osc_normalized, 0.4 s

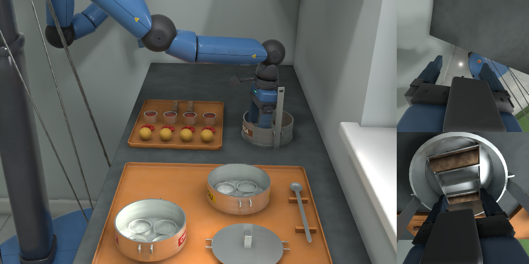R 622 -213 857, -12 -1 -99, 8 -100 0, 79. L 303 356 967, 14 9 -99, 1 -100 -9, 94. Base. Camera 275 -1475 1494, 12 88 -45, 99 -13 0

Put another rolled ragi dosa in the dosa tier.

[-0.012, 0.015, 0.372, -0.002, -0.017, -0.028, -0.82, 0.000, 0.000, 0.000, 0.000, 0.000, 0.000, -1.00, 0.000, 0.000, 0.000]
